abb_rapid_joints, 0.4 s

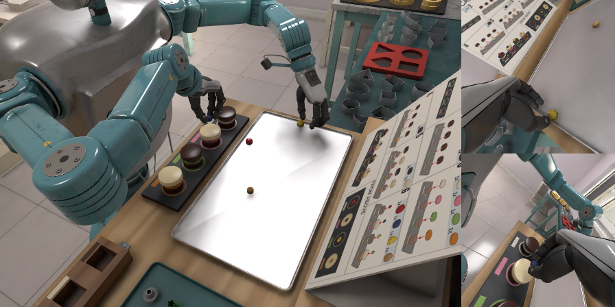R joints 112 23 -84 130 81 -61 33, 356 46 900, 0 0 -100, 18 98 0, 10, tips 15 35 124, 21 60 125, 4 60 124. L joints 86 60 -69 115 67 -63 25, 561 222 827, 0 0 -100, -86 50 0, 28, tips 15 -26 124, 21 -68 126, 4 -68 125. Torso joints 148. Base. Camera 740 -489 1403, -37 61 -70, 88 47 -6
T_ROB_R: MoveAbsJ [112.4,23.2,-84.0,130.3,80.6,-60.6,32.6], vmax, fine, tool0;
T_ROB_R: g_MoveTo 10.4;
T_ROB_R: Set_thumb [15.0,34.7,123.8];
T_ROB_R: Set_index [21.0,60.1,124.9];
T_ROB_R: Set_middle [4.3,60.0,124.3];
T_ROB_L: MoveAbsJ [85.8,60.2,-68.7,114.9,67.5,-63.0,24.7], vmax, fine, tool0;
T_ROB_L: g_MoveTo 27.7;
T_ROB_L: Set_thumb [15.4,-25.7,124.5];
T_ROB_L: Set_index [21.0,-68.3,125.6];
T_ROB_L: Set_middle [4.0,-68.4,125.3];
Set_torso [148.4];
Set_base [0.0,0.0,0.0];

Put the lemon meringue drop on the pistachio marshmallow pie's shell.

T_ROB_R: g_MoveTo 0.0;
T_ROB_R: Set_thumb [15.1,37.3,123.0];
T_ROB_R: Set_index [20.9,57.4,124.2];
T_ROB_R: Set_middle [4.3,59.6,124.2];
T_ROB_L: MoveAbsJ [85.9,58.5,-68.9,115.3,65.9,-63.9,26.7], vmax, fine, tool0;
T_ROB_L: g_MoveTo 28.1;
T_ROB_L: Set_thumb [15.3,-25.7,124.5];
T_ROB_L: Set_index [21.0,-67.5,125.8];
T_ROB_L: Set_middle [4.0,-67.8,125.3];
Set_base [-0.2,0.0,0.0];
